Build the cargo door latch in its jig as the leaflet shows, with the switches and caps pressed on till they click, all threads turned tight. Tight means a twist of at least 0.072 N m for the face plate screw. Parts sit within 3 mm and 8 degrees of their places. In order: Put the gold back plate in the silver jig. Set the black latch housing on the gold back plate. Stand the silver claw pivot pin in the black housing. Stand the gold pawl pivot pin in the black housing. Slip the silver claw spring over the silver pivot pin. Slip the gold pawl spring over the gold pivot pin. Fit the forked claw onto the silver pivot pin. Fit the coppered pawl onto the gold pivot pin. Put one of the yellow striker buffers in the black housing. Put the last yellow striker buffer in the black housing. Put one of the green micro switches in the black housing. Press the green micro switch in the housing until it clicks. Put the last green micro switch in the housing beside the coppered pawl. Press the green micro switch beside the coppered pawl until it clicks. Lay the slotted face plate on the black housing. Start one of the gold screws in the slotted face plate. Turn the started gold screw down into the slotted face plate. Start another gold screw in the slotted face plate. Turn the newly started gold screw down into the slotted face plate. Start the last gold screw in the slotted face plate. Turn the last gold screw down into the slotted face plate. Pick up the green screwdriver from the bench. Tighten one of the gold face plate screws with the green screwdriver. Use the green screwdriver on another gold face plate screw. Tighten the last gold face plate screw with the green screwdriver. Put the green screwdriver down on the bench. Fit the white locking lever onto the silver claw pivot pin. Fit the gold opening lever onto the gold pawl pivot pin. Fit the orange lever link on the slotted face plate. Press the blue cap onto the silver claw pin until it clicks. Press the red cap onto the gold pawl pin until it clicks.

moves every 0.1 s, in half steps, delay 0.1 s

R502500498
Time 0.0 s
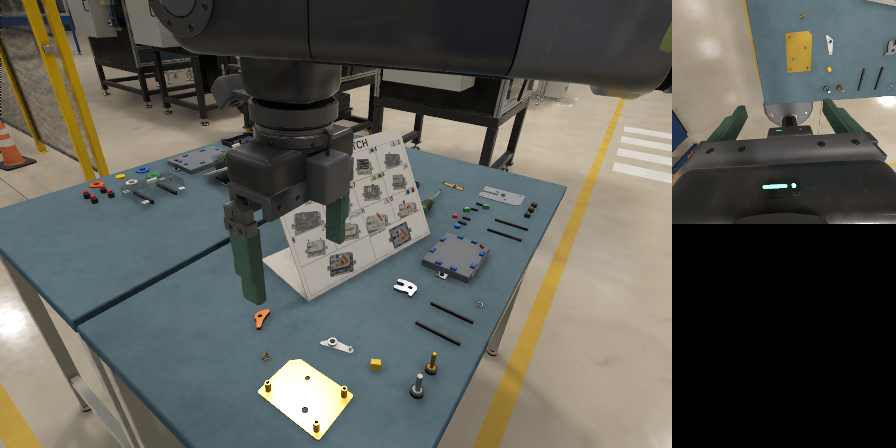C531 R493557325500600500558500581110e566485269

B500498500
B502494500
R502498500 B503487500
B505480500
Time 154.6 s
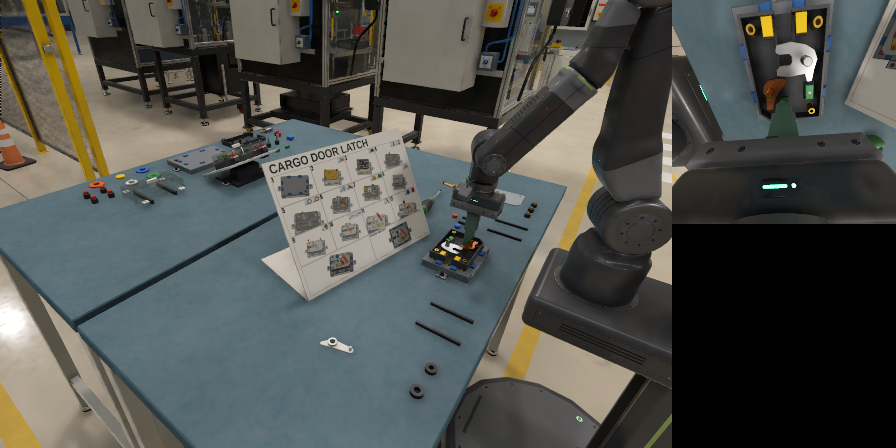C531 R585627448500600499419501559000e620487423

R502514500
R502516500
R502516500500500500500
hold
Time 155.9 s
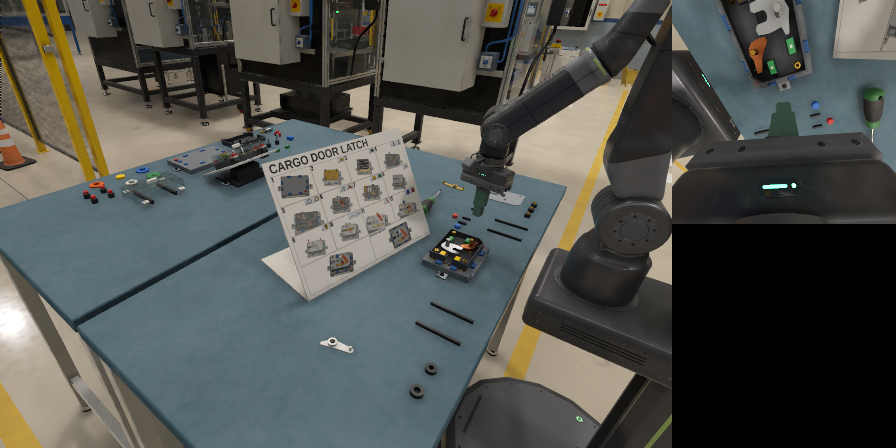C531 R595616465500600499440501580009e634484426

R561502602502552498500
R561500602502552498510
R561500602502552498500
R559502601500552498503
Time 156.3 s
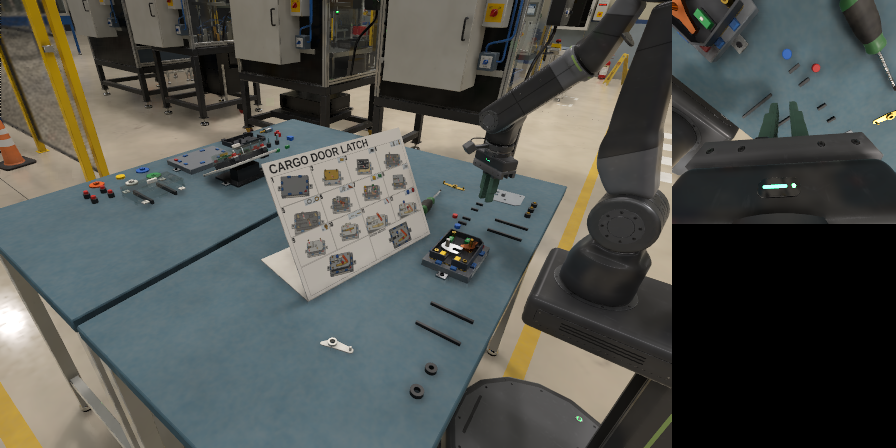C531 R607616484500600499471501596015e633485433

R559502601500552498500
R561500602502552498504
R561500600502552498500
R559502599502550498503
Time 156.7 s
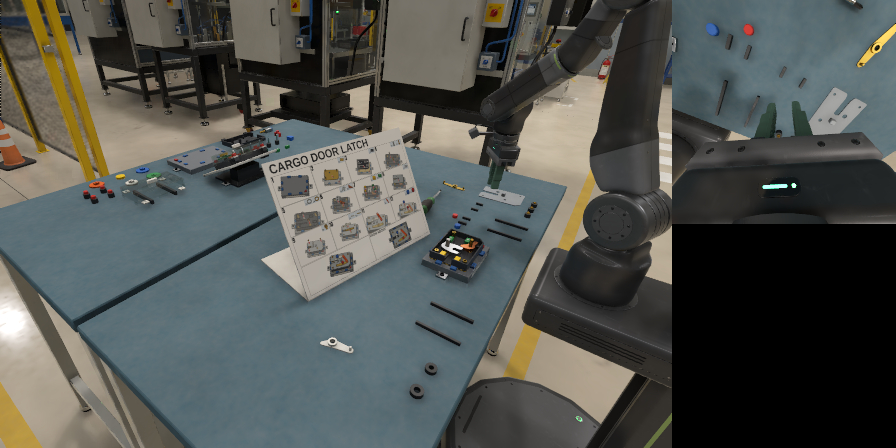C531 R619616507500600499510501600022e633489447

R559504599502550498500
R556510595502548498500
R541536567500536500500
R522558537500520500500
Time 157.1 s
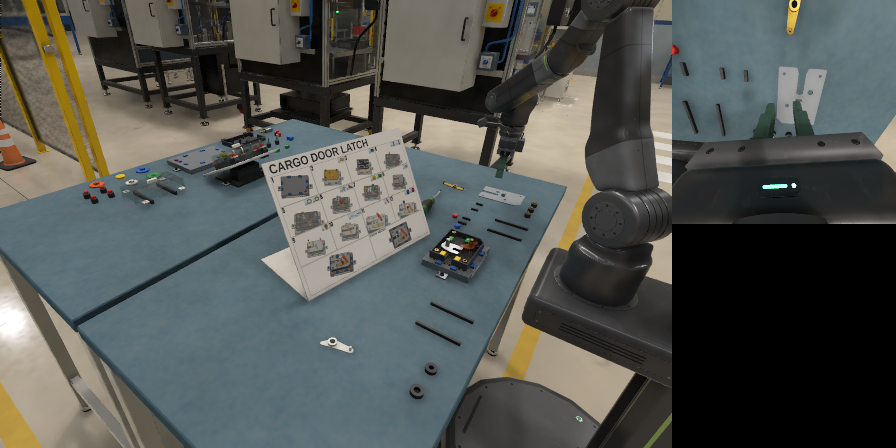C531 R632618529500600499546501589025e635494463

R508554515502508498500
R502538502
R498518496
hold
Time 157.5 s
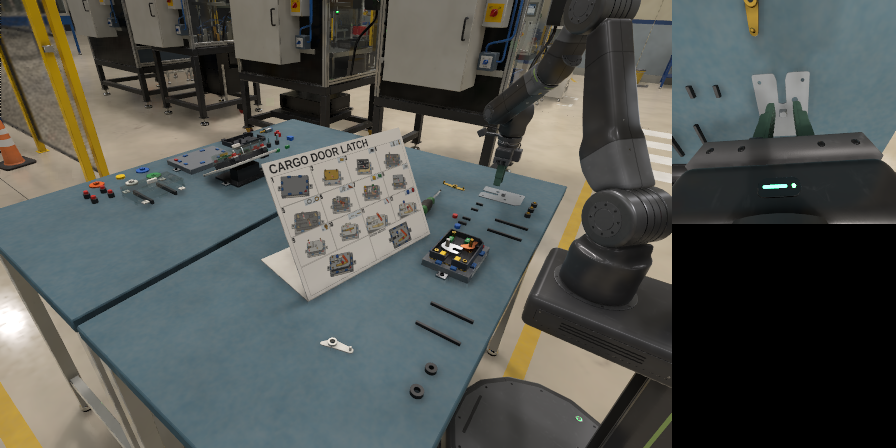C531 R635629534500600499554501584025e634500473

hold
R500500498
hold
hold
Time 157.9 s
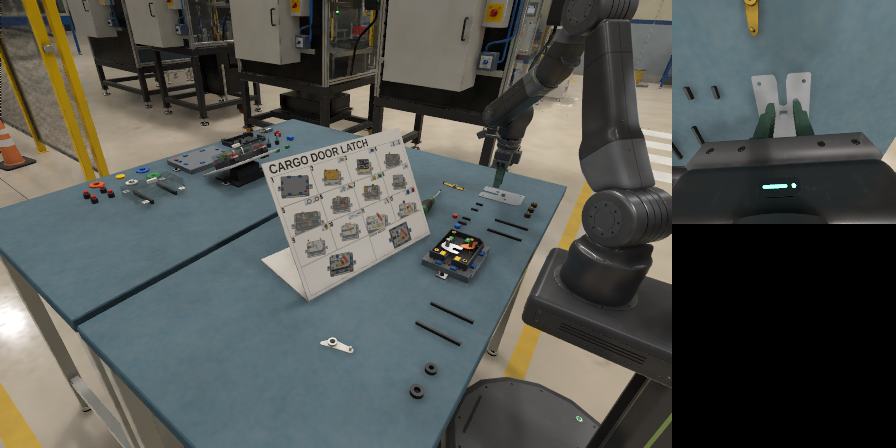C531 R635629534500600500554500584025e634501473

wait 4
R499496494
hold
hold
hold
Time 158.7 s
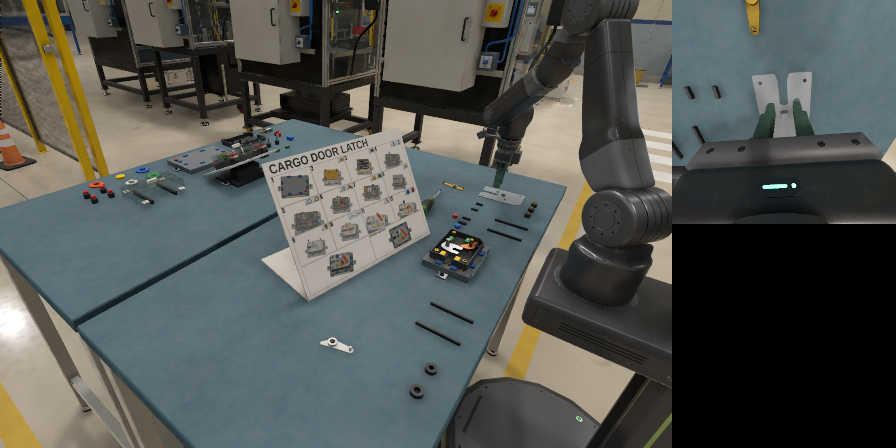C531 R635629533500600500554500584025e634500473

hold
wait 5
R516510486500502500500
R529524477500504500500
R524532481
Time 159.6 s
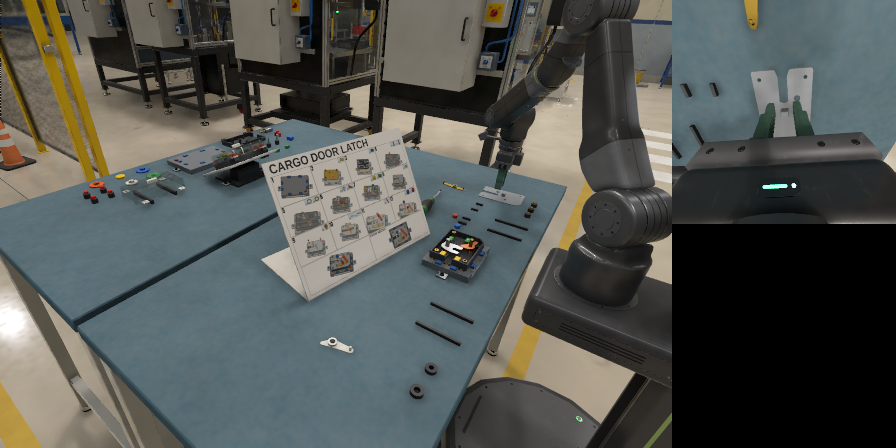C531 R638632531500600499555500584025e635501474

R513530489
R505518494
hold
hold
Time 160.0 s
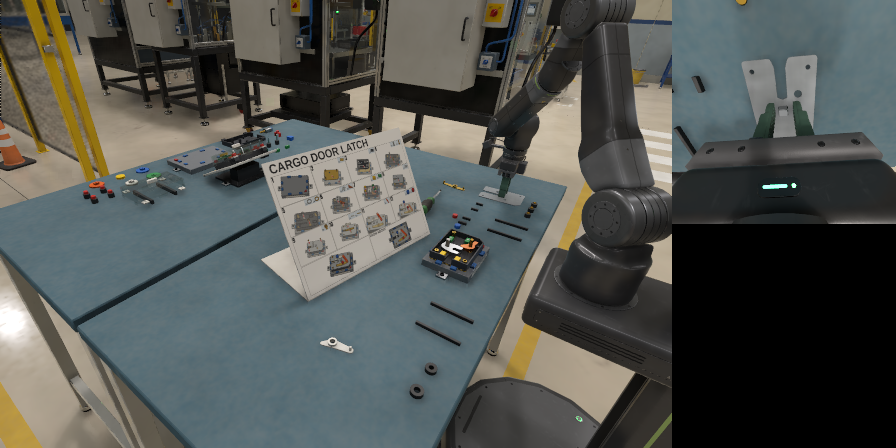C531 R640636530500600499555500583025e636502476

R500498498502502500475
hold
R500498498500500500500
hold
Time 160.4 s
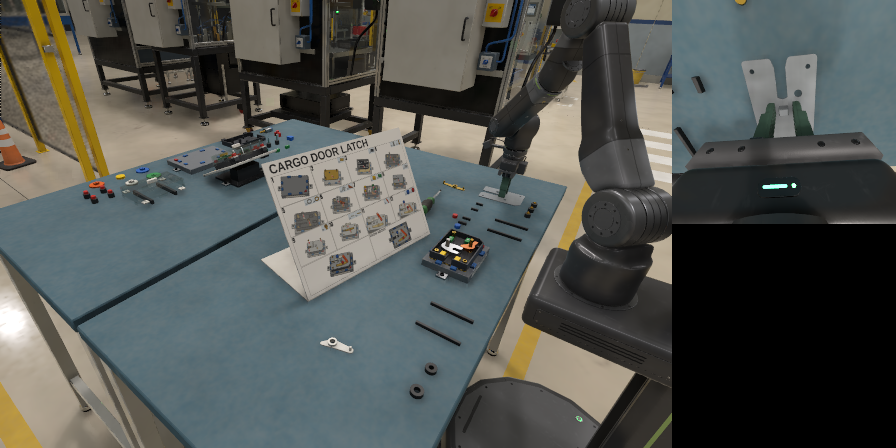C531 R640636530500600500556500583014e636502476

hold
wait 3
R498470498
R498440496
R493418487500494500500
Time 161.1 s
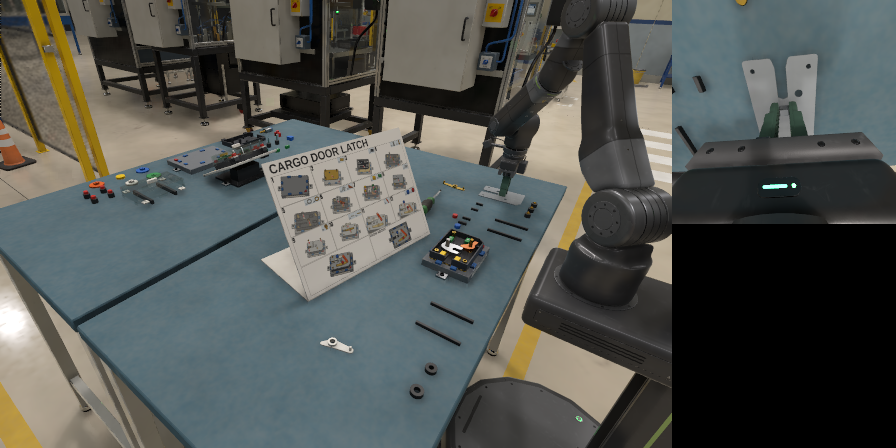C531 R640634530500600500556500583014e636501475

R483414472500488500500
R460438441500474500500
R440470413500460500500
R429488401500452500500
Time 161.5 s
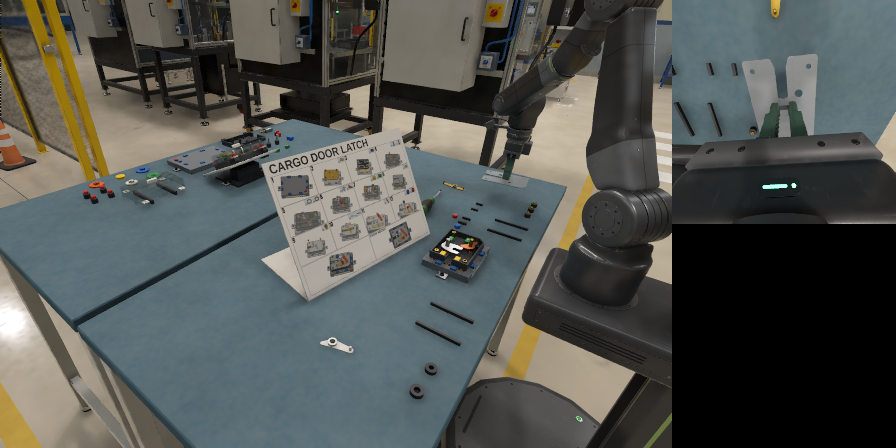C531 R633618521500600500543500590014e636491455

R429494397500452500500
R429496395500452502500
R429496395498450502500
R429498395498450500500
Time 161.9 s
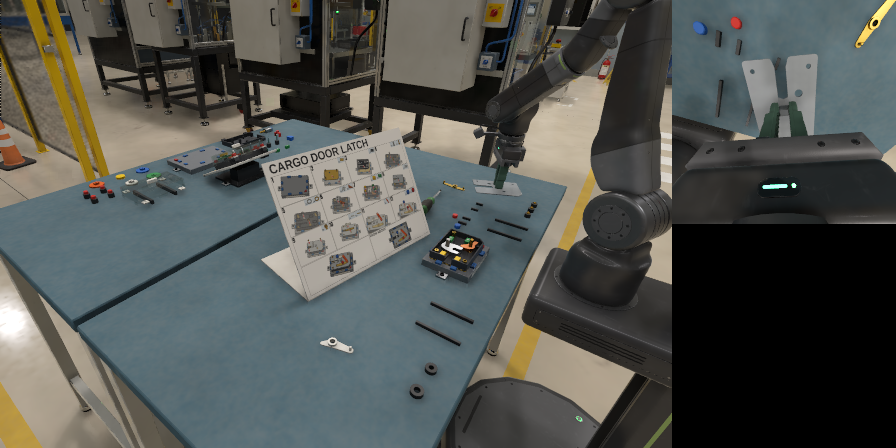C531 R618617498500600501507499600014e634487439

R427498397500452502500
R427498397500452502500
R427496397498450502500
R427496397498450502500
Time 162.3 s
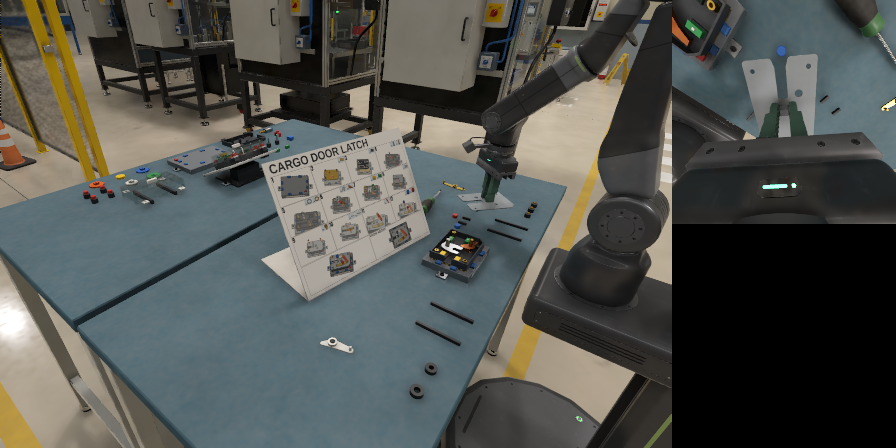C531 R602616476500600501470499595014e634484427

R427498397498452500500
R429498397498452500500
R429498399498452502500
R436498408498456502500
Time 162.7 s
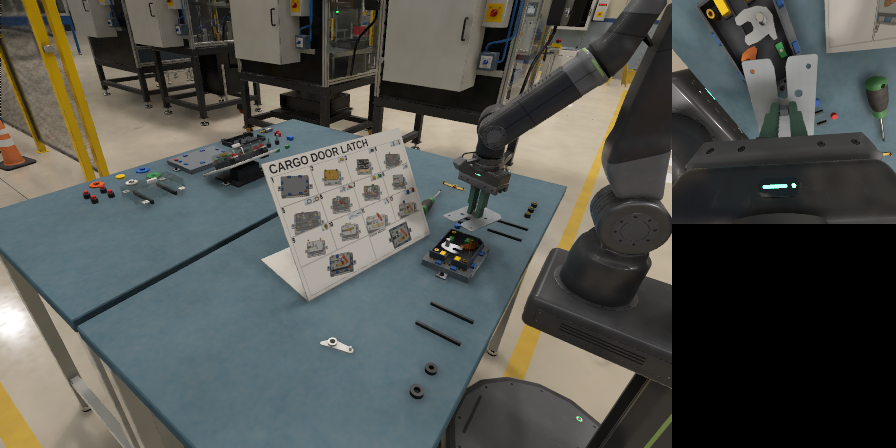C531 R587616453501600501437500578014e632484420

R445498421498462502500
R462508447498474502500
R477516471500486502500
R489512489
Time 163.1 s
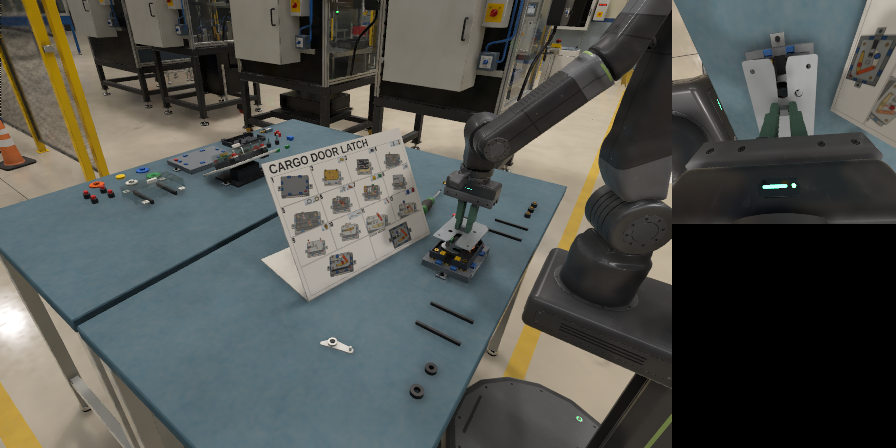C531 R577617439500600500421500561014e629485418

hold
R502498500
hold
hold
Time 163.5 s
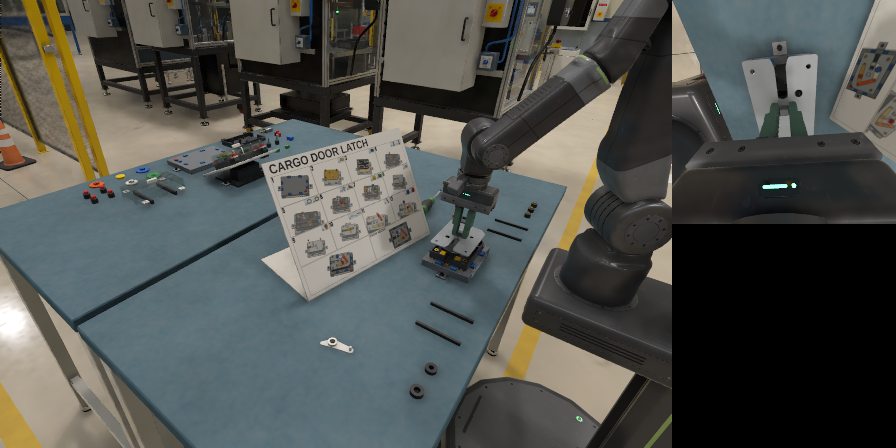C531 R576618438499600500419499559014e627485418

hold
hold
R502498502
hold
hold
R500498500
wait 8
R502500502
R504502504
